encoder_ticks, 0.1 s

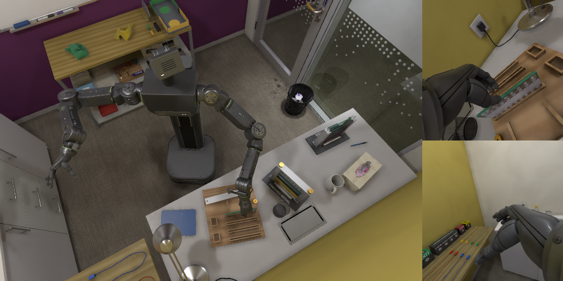R joints 90 85 -72 119 38 -60 118, 562 -402 1296, 80 28 -53, 47 -84 27, 81, tips 13 -10 103, 18 89 104, 3 90 105, -11 90 102, -24 88 86. L joints 37 55 -47 82 41 -52 39, 585 392 890, 0 0 -100, -98 -21 0, 14, tips 13 -26 105, 20 -52 106, 5 -52 106, -8 -34 56, -18 -33 50. Torso joints 801. Base. Camera 828 255 2291, -43 -3 -90, -4 100 -2
3075,3015,1230,3403,2476,1362,3389,81,13,-10,103,18,89,104,3,90,105,-11,90,102,-24,88,86,2474,2669,1510,2979,2511,1462,2494,14,13,-26,105,20,-52,106,5,-52,106,-8,-34,56,-18,-33,50,801,0,0,2048

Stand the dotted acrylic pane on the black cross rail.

3075,3015,1230,3403,2476,1362,3389,81,13,-10,103,18,89,104,3,90,105,-11,90,102,-24,88,86,2462,2652,1506,2952,2494,1484,2500,14,12,-26,105,20,-53,105,5,-52,105,-8,-34,56,-18,-33,50,801,0,0,2048
